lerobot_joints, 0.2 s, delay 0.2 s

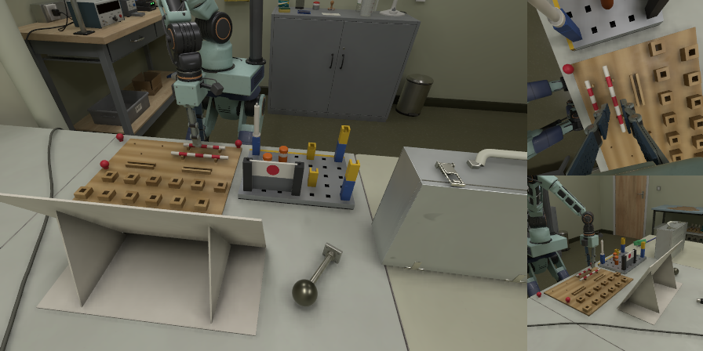R joints 26 35 49 118 -39 45 -51, 440 103 95, 0 0 -100, 99 14 0, 26. Torso joints 279. Base. Camera 1093 473 533, -76 -18 -63, -26 97 3
{"j1.pos": 26.0, "j2.pos": 35.2, "j3.pos": 49.4, "j4.pos": 117.7, "j5.pos": -38.7, "j6.pos": 44.7, "j7.pos": -51.0, "grip.pos": 19, "t1.pos": 278.8, "forward.pos": 0.0, "left.pos": 0.0, "turn_left.pos": 0.0}

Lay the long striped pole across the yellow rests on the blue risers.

{"j1.pos": 23.8, "j2.pos": 37.4, "j3.pos": 46.3, "j4.pos": 118.3, "j5.pos": -41.7, "j6.pos": 42.0, "j7.pos": -48.7, "grip.pos": 19, "t1.pos": 278.9, "forward.pos": 0.2, "left.pos": -0.1, "turn_left.pos": 0.0}
